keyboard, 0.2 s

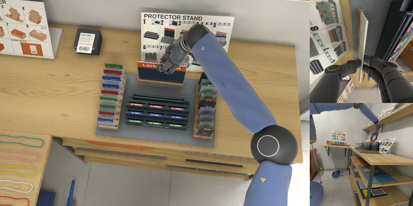R 34 1147 622, -48 88 0, -11 -6 -99, 0, tips 0 -10 176, 15 10 177, -15 10 178. Base. Camera 2200, 0 93 36, 100 0 0

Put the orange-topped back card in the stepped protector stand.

> r8
